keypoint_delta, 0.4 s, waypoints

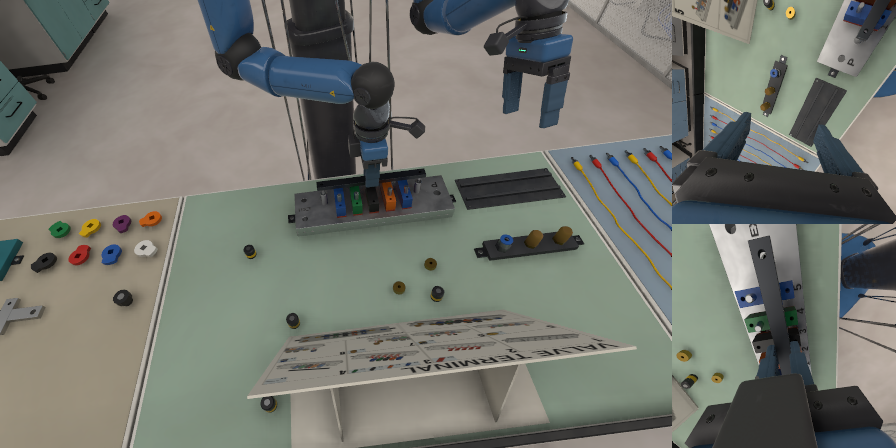R 38 557 542, 0 100 0, -11 0 99, 20. L 319 397 527, 12 94 -32, -25 34 91, 88. Base. Camera 659, -6 80 60, 100 7 0

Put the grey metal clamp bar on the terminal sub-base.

R500509501499500510501500490 L500500500 B500500500
